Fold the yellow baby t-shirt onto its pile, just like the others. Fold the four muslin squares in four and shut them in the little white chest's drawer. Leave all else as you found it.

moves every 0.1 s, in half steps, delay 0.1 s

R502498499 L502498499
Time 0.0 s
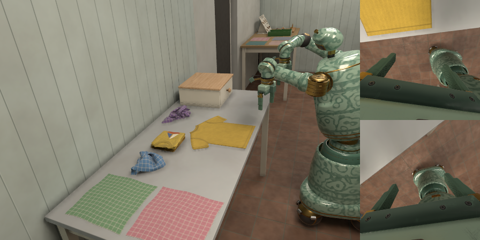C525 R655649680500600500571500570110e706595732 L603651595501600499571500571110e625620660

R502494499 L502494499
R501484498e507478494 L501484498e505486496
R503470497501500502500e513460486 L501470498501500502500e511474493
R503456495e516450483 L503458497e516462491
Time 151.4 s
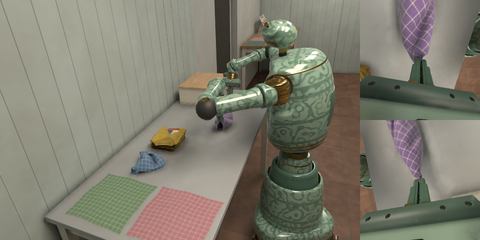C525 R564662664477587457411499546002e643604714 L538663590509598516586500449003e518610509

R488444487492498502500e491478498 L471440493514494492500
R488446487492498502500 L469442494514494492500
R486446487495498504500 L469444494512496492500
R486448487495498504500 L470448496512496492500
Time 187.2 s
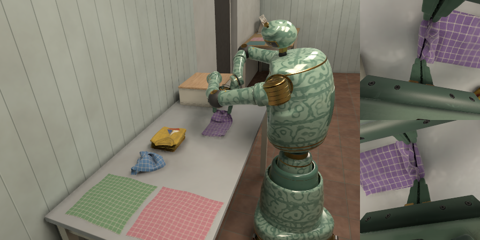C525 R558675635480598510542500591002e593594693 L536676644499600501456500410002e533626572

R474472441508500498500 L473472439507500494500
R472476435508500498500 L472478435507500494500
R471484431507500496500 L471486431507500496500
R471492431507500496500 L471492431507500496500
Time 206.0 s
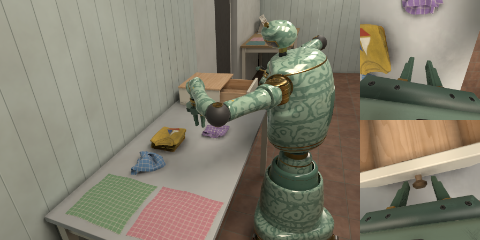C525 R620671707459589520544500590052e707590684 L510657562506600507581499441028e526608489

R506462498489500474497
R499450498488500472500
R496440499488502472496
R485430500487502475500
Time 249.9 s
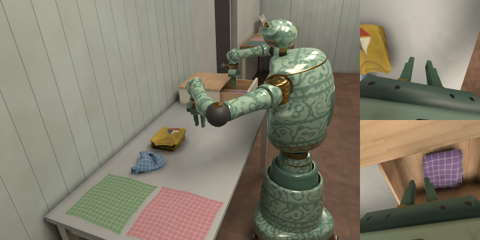C525 R579658709500600500543501590022e651602714 L510657562506600507581499441028e526608489

R493482504
R498494501
hold
hold
hold
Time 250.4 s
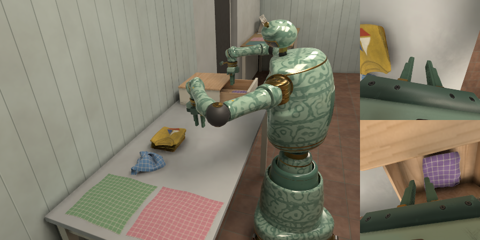C525 R578655710500600500543500590022e651601714 L510657562506600507581499441028e526608489

hold
R494492487500492500500 L506500507502496499500
R489484476500482500500 L513500511502490499500
R485478469500476500500 L516500514500488500500
R483478467500474500500 L516500514500488500500
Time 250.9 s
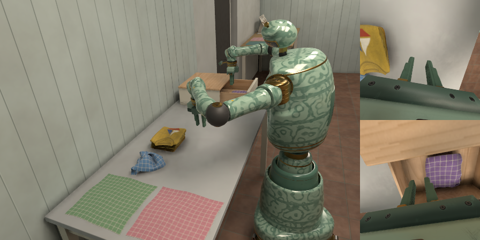C525 R575652705500600500531501595022e648600714 L513657564505600507585499447028e525608489

R480478466500474500500e475482499 L517500516500488500500
R480478464500472500500 L517500518500488500500
R480478464500470500500 L517500518500486500500
R480482464500468500500 L519502518500484500500
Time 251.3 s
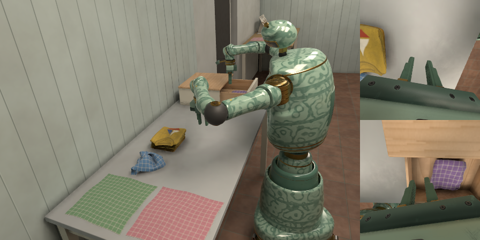C525 R571648697500600500511500599022e642597714 L516657568504600508590500456028e524607492

R477484463500468500500 L520502519500484500500
R477486461500466500500 L520500519500484500500
R475490461500466500500 L519500518500484500500
R475494463500464500503 L519500518500486500500
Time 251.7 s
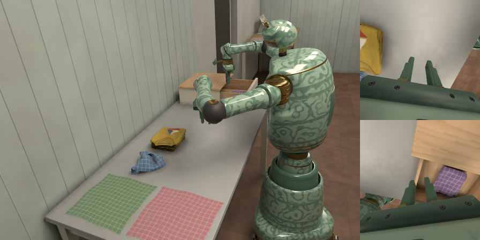C525 R566646690500600500489500599022e635595713 L520658572503600508594500465028e523607495

R474498464501462502500 L519502518502486499500
R474500466499464502500 L517502518502486499500
R478500471499470502500 L514500515500490500500
R482500480498476501500 L511500511500492500500
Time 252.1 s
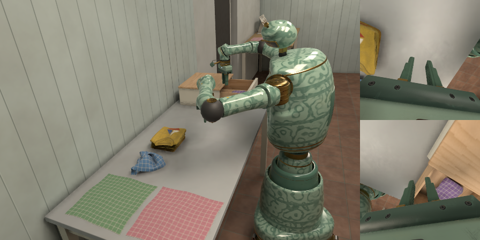C525 R561646684499600500464500593025e628596712 L523658575503600509597500474028e521606498

R483500484498480501500 L510500508500492500500
R485500483499480502500 L510500508500494500500
R485502483501480502500 L510500508500494500500
R486502485501480502500 L508500508500494500500
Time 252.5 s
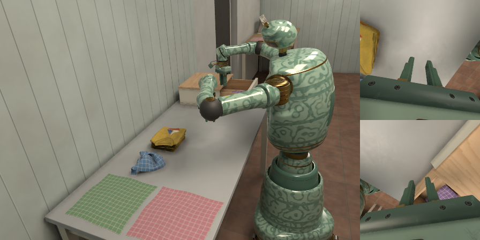C525 R557646680499600499450501587025e624597710 L525658577502600509598500479028e520606500

R483500484499480502500 L508500508500492500500
R483500484498480501500 L508498508500492500500
R484502486500480500500 L508498508500494500500
R484502486501480502500 L508500508500494500500
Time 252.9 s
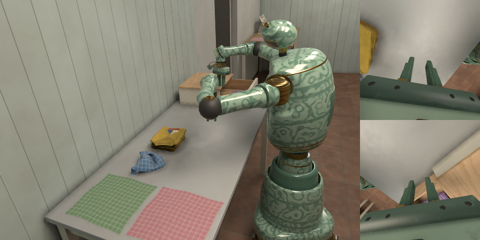C525 R553646677499600498438501578025e619598709 L527658579502600509599500484028e520605502

R484500486499480502500 L510500508500492500500
R484500486499478502500 L510500508502492499500
R486502485498478501500 L508500508502492499500
R485502483500480500500 L508500508500494500500
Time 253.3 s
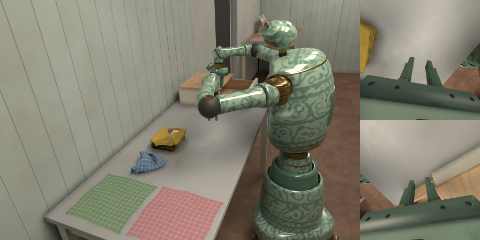C525 R549647674499600497425501566025e615599708 L528659581501600509600500491028e519605504

R484500486501480502500 L510500508500494500500
R484502486501480502500 L510500508500494500500
R484502486499480502500 L508500508500492500500
R483502484498480501500 L509500510500492500500
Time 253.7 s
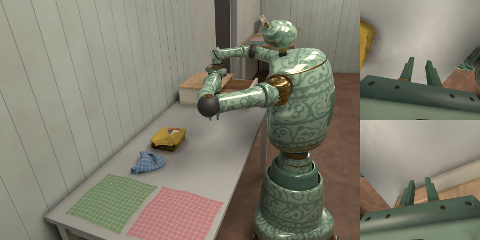C525 R546647671498600496417500556025e611600706 L530659582501600509600500495028e519605506

R485502483498480501500 L511500509500494500500
R485502483501480502500 L511500509500494500500
R480504481501474502500 L513500511500488500500
R474508474498466501500 L517500516500484500500
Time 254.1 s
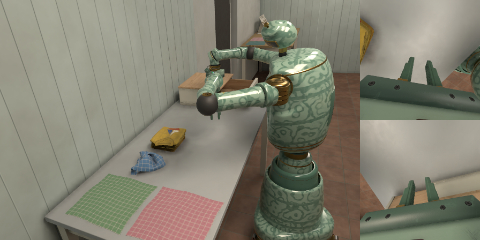C525 R542648668498600496409500542025e607602704 L532659585500600509600500501028e518604509

R470512473498462501500 L519500518500484500500
R470514473498462501503 L519502518500486500500
R474514474498464501500 L519502518500486500500
R474516474499466502500 L519500518500484500500
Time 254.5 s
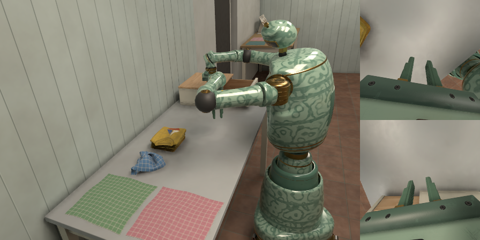C525 R536651662500600493401501515028e600606699 L536660589499600509599500512028e517603514

R475518476499466502500 L517500518502486499500
R475520478498468501500 L517500518502486499500
R477518477498470501500 L517502516500488500500
R480518479498472501500 L517500516500488500500
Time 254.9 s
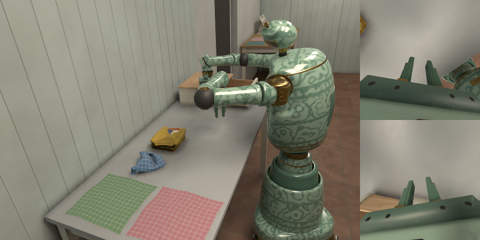C525 R530655657502600492400501492028e594610694 L540660592498600509597500523028e516601520

R480518481501474502500 L516500514500488500500
R480518481501474502500 L516500512500488500500
R481518482498476501500 L514500513500490500500
R484514486498480501500 L512500513500492500500
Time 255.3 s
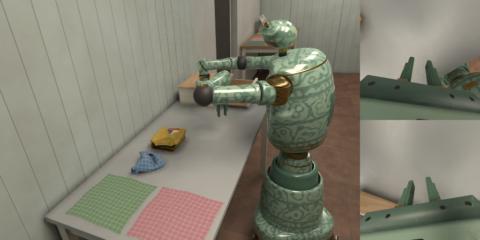C525 R526659653503600492404501473028e589614689 L543660595497600509595500531028e516600525

R492508492501488502500 L508500508
hold
hold
hold
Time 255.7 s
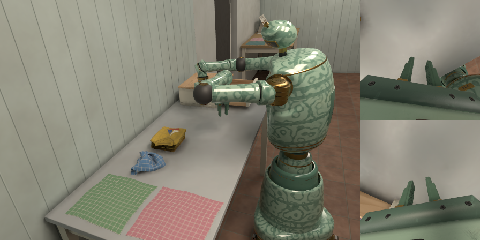C525 R525661652503600492405500468028e588615687 L544660596497600509595500532028e516599526

hold
B502503506
B504509516
B507516528
B510522539
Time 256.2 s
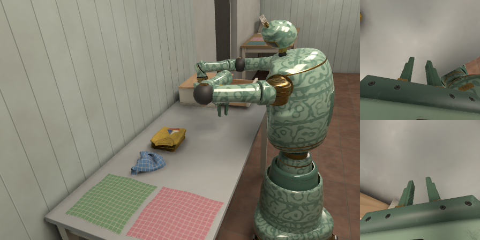C525 R521661648503600492406500465028e581615683 L541660592497600508594500535028e515599518

B513528550
B515533559
B517537566
B518540572
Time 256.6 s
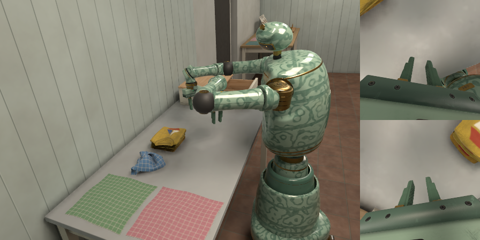C525 R500661619504600492413500451028e552615661 L529660568496600508587500549028e514599489

B519543576
B519545579
B519545580
B519545579
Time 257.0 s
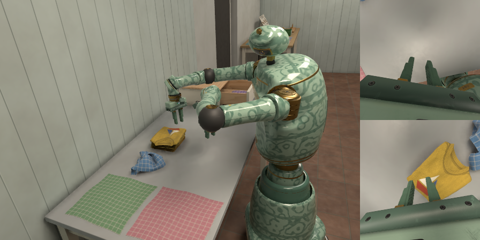C525 R478661573506600494426500433028e519615625 L518660529494600507574500567028e522599448

B519543576
B518540571
B516536565
B514532557
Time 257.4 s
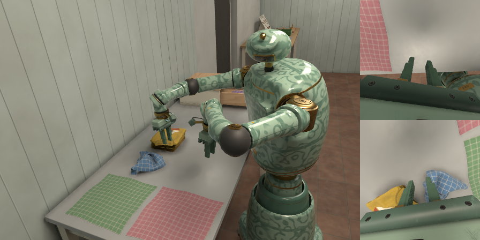C525 R467661519507600496444500417028e497615586 L516660486493600505556499583028e537599413

B512527548
B510521537
B507514525
B504507514
